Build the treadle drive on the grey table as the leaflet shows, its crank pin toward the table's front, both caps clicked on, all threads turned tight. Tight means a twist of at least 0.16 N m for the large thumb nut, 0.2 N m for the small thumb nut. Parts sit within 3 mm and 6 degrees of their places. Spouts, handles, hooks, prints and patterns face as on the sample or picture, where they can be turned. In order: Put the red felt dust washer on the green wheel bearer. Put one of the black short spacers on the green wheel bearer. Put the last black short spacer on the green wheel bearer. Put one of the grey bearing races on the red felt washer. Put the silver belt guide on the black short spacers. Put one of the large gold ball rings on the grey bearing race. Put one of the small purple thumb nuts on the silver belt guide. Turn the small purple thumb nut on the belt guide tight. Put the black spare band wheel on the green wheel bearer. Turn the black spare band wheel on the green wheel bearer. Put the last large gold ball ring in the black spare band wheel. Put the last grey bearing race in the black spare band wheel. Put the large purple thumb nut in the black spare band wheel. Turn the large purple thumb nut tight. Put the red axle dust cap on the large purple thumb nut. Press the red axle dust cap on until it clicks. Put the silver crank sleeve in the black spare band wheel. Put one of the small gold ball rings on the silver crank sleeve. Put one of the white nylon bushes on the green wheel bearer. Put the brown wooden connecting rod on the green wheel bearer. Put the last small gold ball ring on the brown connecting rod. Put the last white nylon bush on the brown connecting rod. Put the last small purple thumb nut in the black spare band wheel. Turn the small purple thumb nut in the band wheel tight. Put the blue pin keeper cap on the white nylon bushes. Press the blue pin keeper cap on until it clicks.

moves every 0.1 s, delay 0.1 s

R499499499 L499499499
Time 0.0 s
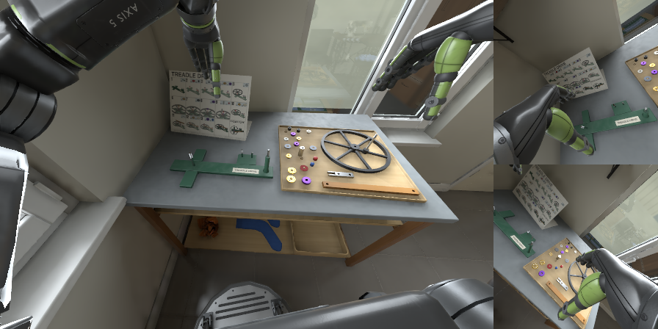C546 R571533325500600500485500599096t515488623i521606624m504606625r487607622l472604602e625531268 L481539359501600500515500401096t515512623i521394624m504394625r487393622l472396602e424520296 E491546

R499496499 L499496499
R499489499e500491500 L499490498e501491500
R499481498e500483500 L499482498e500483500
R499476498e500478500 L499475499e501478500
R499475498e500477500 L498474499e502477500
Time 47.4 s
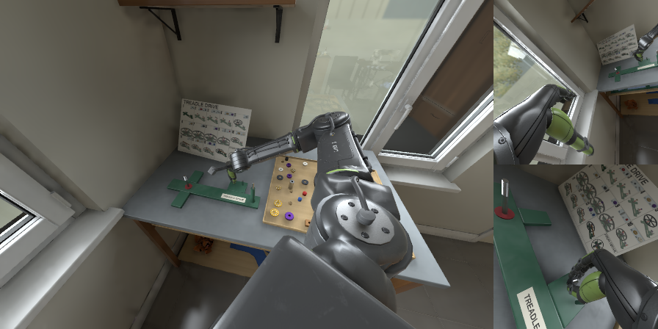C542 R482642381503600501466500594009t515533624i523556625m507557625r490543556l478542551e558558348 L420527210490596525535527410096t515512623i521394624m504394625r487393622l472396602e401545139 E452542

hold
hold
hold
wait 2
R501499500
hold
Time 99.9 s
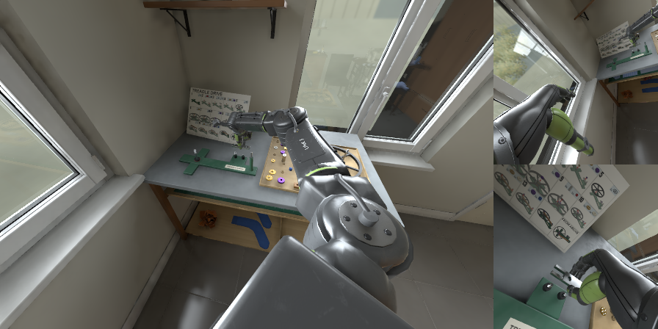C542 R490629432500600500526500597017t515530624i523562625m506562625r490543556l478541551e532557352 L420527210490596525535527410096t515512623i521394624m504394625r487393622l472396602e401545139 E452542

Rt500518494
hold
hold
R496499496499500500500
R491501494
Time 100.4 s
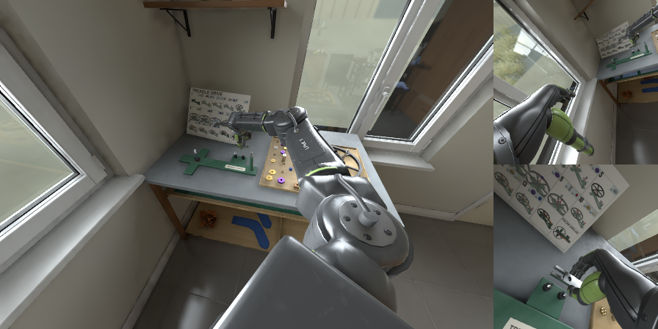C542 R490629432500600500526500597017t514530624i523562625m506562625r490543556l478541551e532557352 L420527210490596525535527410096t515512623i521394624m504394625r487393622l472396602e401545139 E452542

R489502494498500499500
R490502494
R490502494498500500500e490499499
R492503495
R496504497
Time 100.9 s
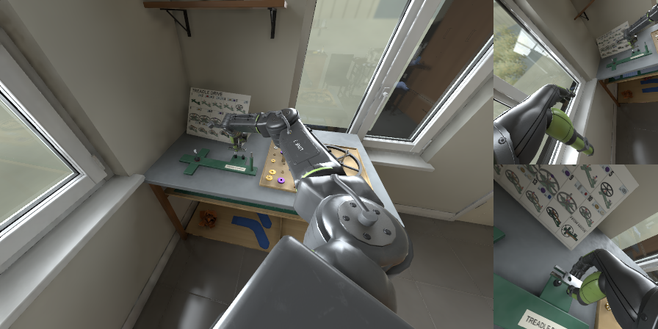C542 R484632429501600496526504597017t513530624i523562625m506562625r490543556l478541551e527558352 L420528210490596525535527410096t515512623i521394624m504394625r487393622l472396602e401545138 E452542

R499506499
R501503501
hold
R502499499
R502499499
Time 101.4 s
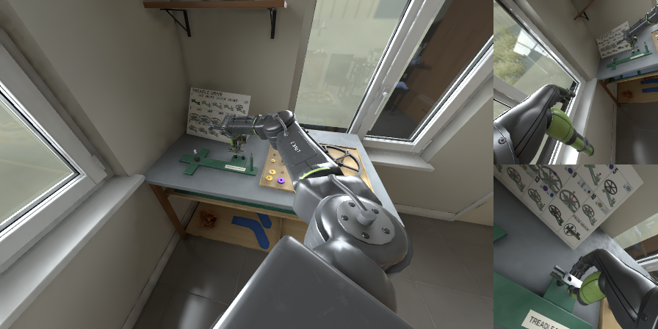C542 R484634429501600496526504597017t513530624i523562625m506562625r490543556l478541551e525559352 L420528210490596525535527410096t515512623i521394624m504394625r487393622l472396602e401545138 E452542

R502499498t502518494i499491497
hold
R500499498
R499499499
R499499500
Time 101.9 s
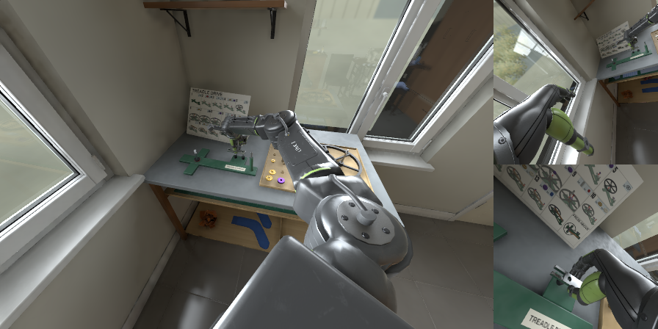C542 R484635429501600496526504597017t514530624i523562625m506562625r490543556l478541551e525559352 L420528210490596525535527410096t515512623i521394624m504394625r487393622l472396602e401545138 E452542

hold
R500499501
R501499501
hold
R502498499
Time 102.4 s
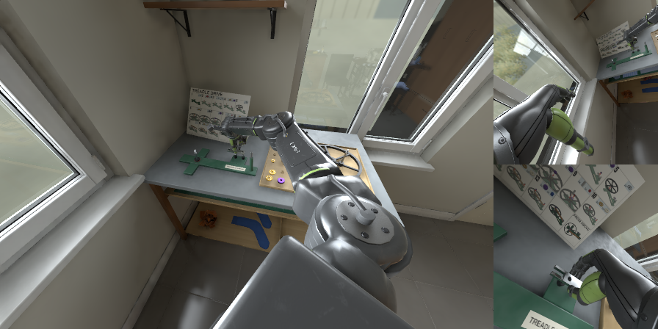C542 R484635429501600496526504597017t514530624i523562625m506562625r490543556l478541551e525560352 L420528210490596525535527410096t515512623i521394624m504394625r487393622l472396602e401545138 E452542

hold
R501499498
R500500498
R499501499
R499500499
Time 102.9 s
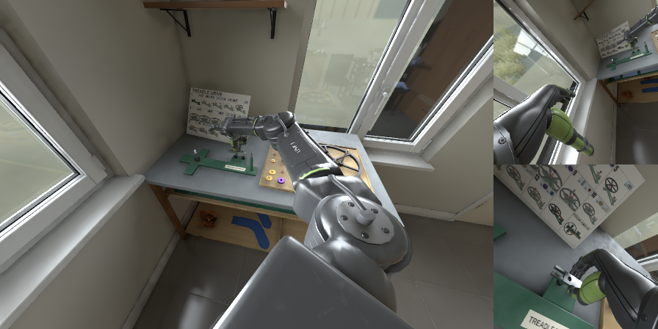C542 R484636429501600496526504597017t514530624i523562625m506562625r490543556l478541551e525560352 L420528210490596525535527410096t515512623i521394624m504394625r487393622l472396602e401545138 E452542

hold
hold
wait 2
R500497498
hold
hold
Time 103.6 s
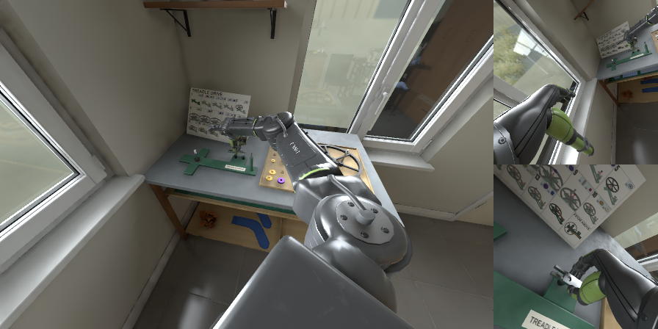C542 R484636429501600496526504597017t514530624i523562625m506562625r490543556l478541551e525560352 L420528210490596525535527410096t515512623i521394624m504394625r487393622l472396602e401545138 E452542

hold
R500501498
R500505498
R500506498
R500506498
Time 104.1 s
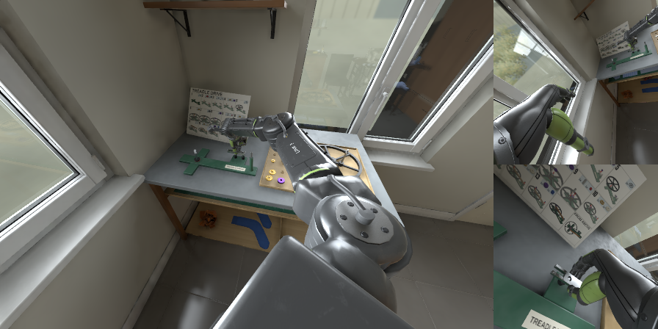C542 R484637429501600496526504597017t514530624i523562625m506562625r490543556l478541551e525561351 L420528210490596525535527410096t515512623i521394624m504394625r487393622l472396602e401545138 E452542

R500506499
R500506499
hold
R500501498t503518494i499490497
hold
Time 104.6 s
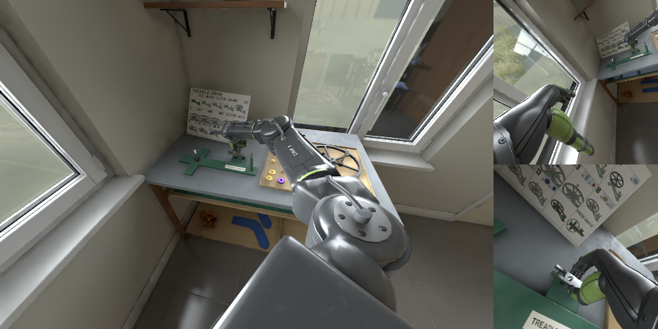C542 R484640429501600496526504597017t514530624i523562625m506562625r490543556l478541551e523563351 L420528210490596525535527410096t515512623i521394624m504394625r487393622l472396602e401545138 E452542

hold
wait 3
R500500498
R500499499
hold
hold
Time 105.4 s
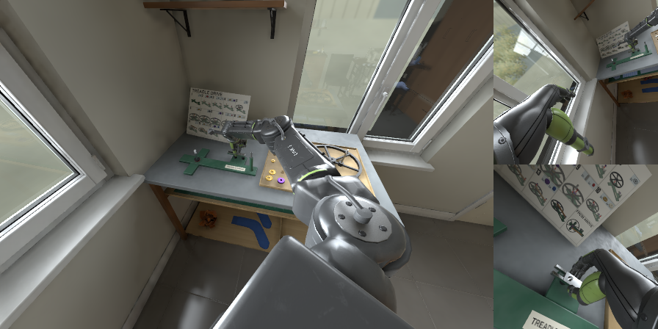C542 R484639429501600496526504597017t514530624i523562625m506562625r490543556l478541551e523563351 L420528210490596525535527410096t515512623i521394624m504394625r487393622l472396602e401545138 E452542

R501500498
R501501499
R500503499
R500503498
hold
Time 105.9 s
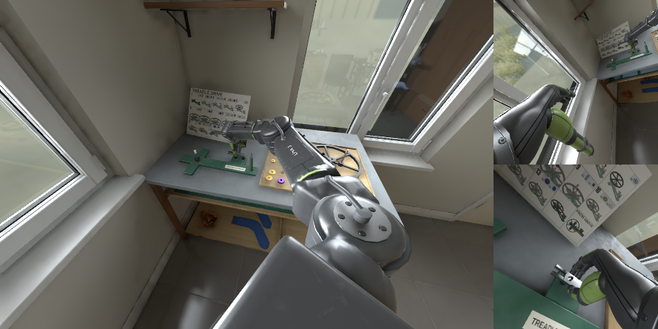C542 R484640429501600496526503597017t514530624i524562625m506562625r490543556l478541551e523563352 L420528210490596525535527410096t515512623i521394624m504394625r487393622l472396602e401545139 E452542

R500503499499500499500
hold
hold
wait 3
R500500499
R500497499
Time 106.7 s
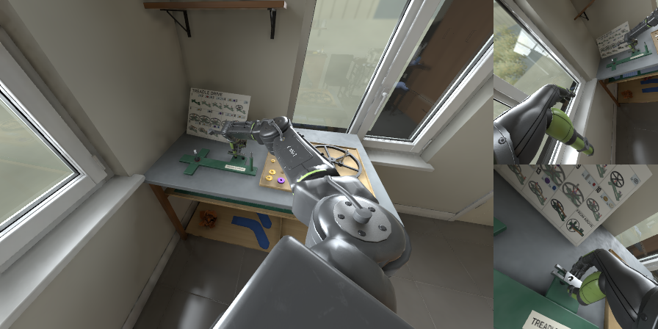C542 R484640429501600496526504596017t514530624i524562625m506562625r490543556l478541551e523563351 L420528210490596525535527410096t515512623i521394624m504394625r487393622l472396602e401545139 E452542

R501497499
R501497499
hold
hold
hold
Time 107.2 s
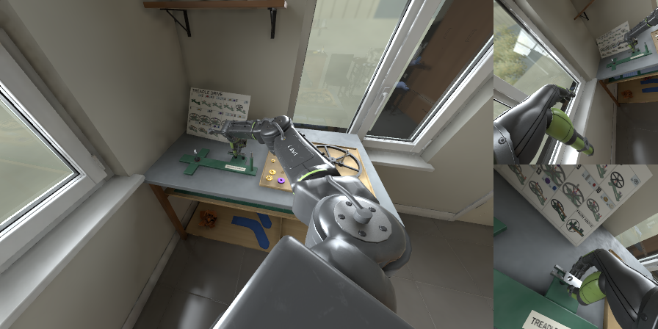C542 R484639429502600495526504597017t514530624i524562625m506562625r490543556l478541551e523563351 L420528210490596525535527410096t515512623i521394624m504394625r487393622l472396602e401545138 E452542

R501497499
R502497499
hold
hold
R500499500
R500501500
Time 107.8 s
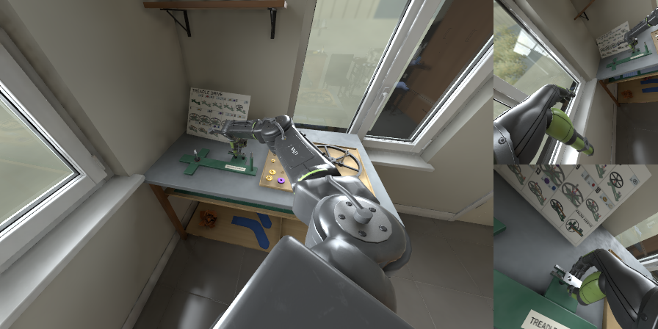C542 R484639429502600495526504597017t514530624i524562625m506562625r490543556l478541551e524563351 L420528210490596525535527410096t515512623i521394624m504394625r487393622l472396602e401545138 E452542

R500502499
R500502499
R500501499
R501501499
hold
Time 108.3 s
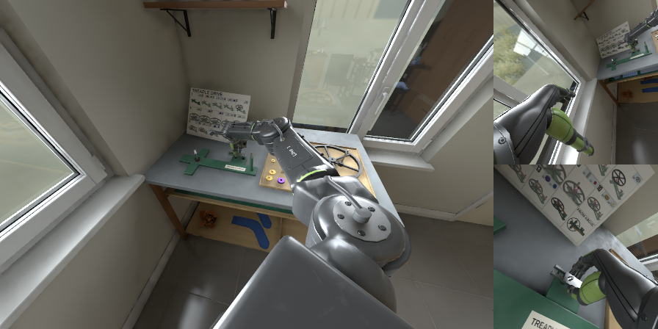C542 R484641429502600495526504597017t514530624i524562625m506562625r490543556l478541551e523564351 L420528210490596525535527410096t515512623i521394624m504394625r487393622l472396602e401545138 E452542

hold
R500498499
hold
Rt502514496i499492497m500493497
Rt501505499i500497499m500498499
Rt500499500i500501500m500501500
Rt500497500i500503500m500503500
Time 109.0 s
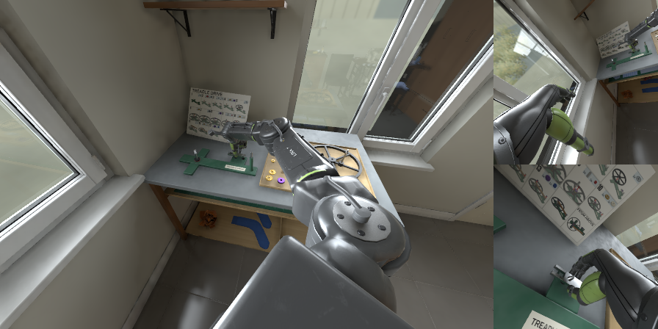C542 R484641429502600495526504597018t515529624i524562625m506563625r490543556l478541551e523564351 L420528210490596525535527410096t515512623i521394624m504394625r487393622l472396602e401545138 E452542

Rt500496500i500505500m500505500
hold
Rm500503500r500499502l500499501
Ri500502500m500502500r500497503l501497503
Rr500498506l501498505
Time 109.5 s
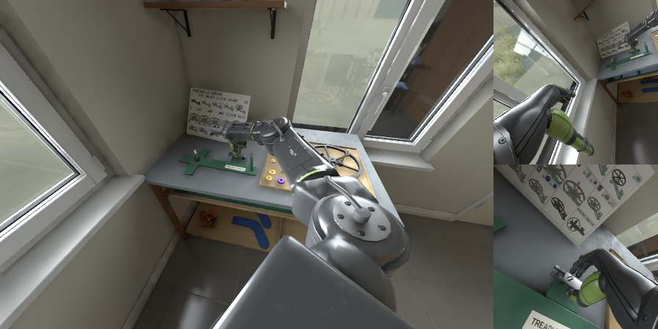C542 R484641429502600495526504597027t514525624i524567625m506568625r490543556l478541551e523564351 L420528210490596525535527410096t515512623i521394624m504394625r487393622l472396602e401545138 E452542

hold
Rt501499500r500500503
Rr500500502l500500502
Rr500500502
Rr500500502l500500502
Rr500500502
R501499500r500500502l501500502
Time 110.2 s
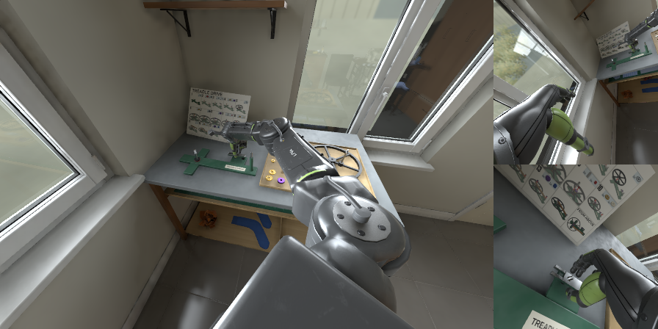C542 R484641429502600495526504597030t515524624i524569625m506569625r490540564l478539558e523564351 L420528210490596525535527410096t515512623i521394624m504394625r487393622l472396602e401545138 E452542

Rr500500502
hold
hold
R501489499t500494500i500507500m500507500
R501478499
R503465497e515475503
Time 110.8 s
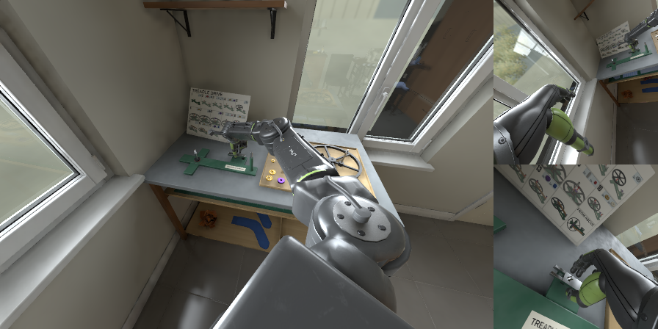C542 R484640429502600495526504597032t515524624i524570625m506570625r490540566l479539559e523563351 L420528210490596525535527410096t515512623i521394624m504394625r487393622l472396602e401545138 E452542

R505456494
R512453488
R519456481
R524467475500495501500
R527478472500489501500
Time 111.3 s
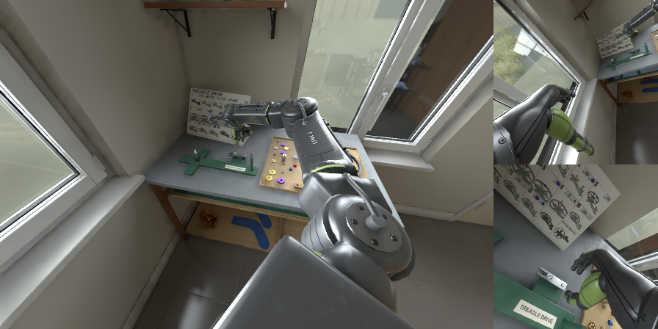C542 R491615423502600496525503597042t515519624i524576625m506576625r490540566l479539559e545548351 L420528210490596525535527410096t515512623i521394624m504394625r487393622l472396602e401545138 E452542

R531487469500485501500
R533494467501483501500
R533499466501482501500
R532503466500482501500
R530509467500483501500
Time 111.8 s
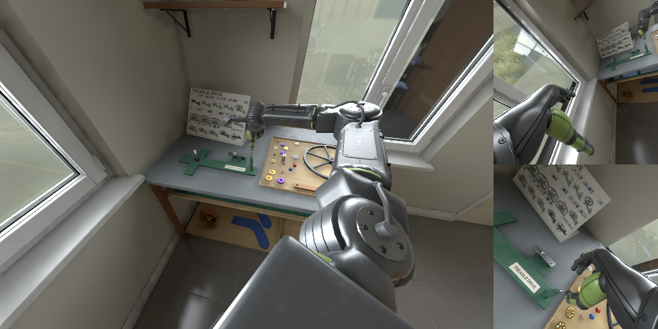C542 R508611406500600499495501600042t515519624i524576625m506576625r490540566l479539559e577552339 L420528210490596525535527410096t515512623i521394624m504394625r487393622l472396602e401545138 E452542

R529516469501486500500
R526528473500492500500e529515472
R523539477e520512479
R515542484e509503491
R508541491500500500500e499495502
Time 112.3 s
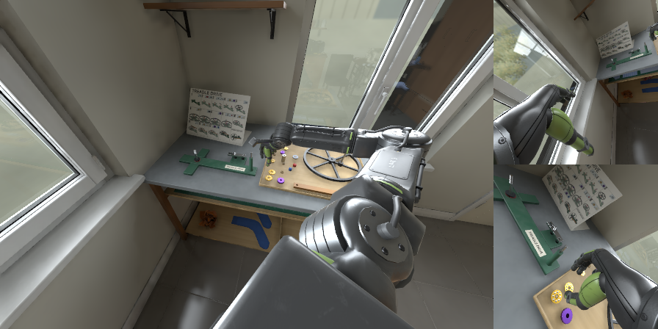C542 R521623392500600500478499597042t515519624i524576625m506576625r490540566l479539559e590559327 L420528210490596525535527410096t515512623i521394624m504394625r487393622l472396602e401545139 E452542

R503533496e493494508
R500521499
R500511500
hold
hold
